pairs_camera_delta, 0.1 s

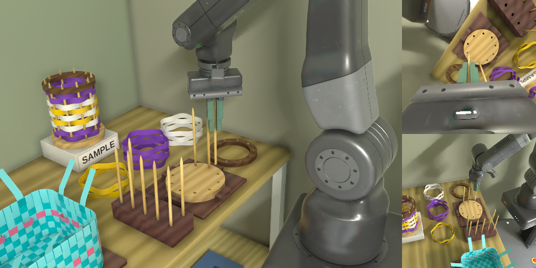R 31 -21 1001, 3 89 46, -99 9 -11, 5. Camera 613, -4 -88 -47

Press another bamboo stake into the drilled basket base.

position x=+6 y=+11 z=+15 rotation rx=+0.4 ry=+0.1 rz=-0.2 grip=-5
